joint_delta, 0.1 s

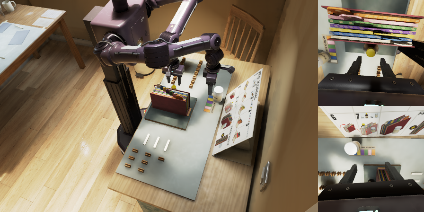R joints 111 14 -118 83 -70 23 -27, 531 -63 208, 0 0 -100, 10 -100 0, 78. L joints 109 2 -109 113 -66 10 -69, 319 -52 170, 0 0 -100, -100 0 0, 51. Torso joints 822. Base. Camera 689 -930 1185, -30 54 -79, 92 37 -10

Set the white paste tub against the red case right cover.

R419406514374501476689500 L524601494594495495487500 B500500500
